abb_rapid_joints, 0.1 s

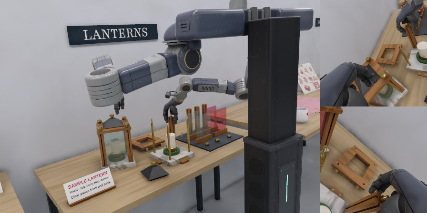R joints 17 48 -77 86 19 -74 52, 521 11 174, -2 -1 -100, 98 21 -2, 39, tips 14 20 125, 23 74 125, 6 74 125, -10 40 66, -21 39 59. L joints 94 81 -84 109 96 -63 -19, 411 341 325, 0 -1 -100, -85 52 0, 62, tips 15 -8 125, 24 -85 125, 6 -85 126, -10 -40 66, -21 -39 60. Torso joints 694. Base. Camera -669 716 591, 86 -46 -23, -49 -87 -8
T_ROB_R: MoveAbsJ [16.8,48.3,-76.7,86.3,19.1,-74.3,51.7], vmax, fine, tool0;
T_ROB_R: g_MoveTo 38.9;
T_ROB_R: Set_thumb [14.3,19.7,124.6];
T_ROB_R: Set_index [23.2,73.7,125.3];
T_ROB_R: Set_middle [5.6,73.5,124.9];
T_ROB_R: Set_ring [-9.7,40.3,66.4];
T_ROB_R: Set_little [-21.2,39.1,59.5];
T_ROB_L: MoveAbsJ [94.4,81.2,-84.0,109.3,95.7,-63.2,-19.3], vmax, fine, tool0;
T_ROB_L: g_MoveTo 62.3;
T_ROB_L: Set_thumb [14.8,-7.9,124.7];
T_ROB_L: Set_index [23.9,-85.1,125.4];
T_ROB_L: Set_middle [6.1,-85.3,125.5];
T_ROB_L: Set_ring [-9.8,-40.0,66.1];
T_ROB_L: Set_little [-20.9,-39.3,59.6];
Set_torso [694.0];
Set_base [0.0,0.0,0.0];

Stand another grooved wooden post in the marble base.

T_ROB_R: MoveAbsJ [16.2,51.6,-74.7,88.9,22.0,-78.4,51.4], vmax, fine, tool0;
T_ROB_R: g_MoveTo 39.1;
T_ROB_R: Set_thumb [14.8,19.6,124.6];
T_ROB_R: Set_index [23.2,74.2,125.3];
T_ROB_R: Set_middle [5.6,74.1,124.9];
T_ROB_R: Set_ring [-9.8,40.6,66.3];
T_ROB_R: Set_little [-20.6,38.6,59.4];
T_ROB_L: g_MoveTo 62.2;
T_ROB_L: Set_thumb [14.9,-7.4,124.7];
T_ROB_L: Set_index [23.9,-85.3,125.4];
T_ROB_L: Set_middle [6.0,-85.5,125.6];
T_ROB_L: Set_ring [-9.9,-39.9,65.8];
T_ROB_L: Set_little [-21.3,-39.3,58.9];
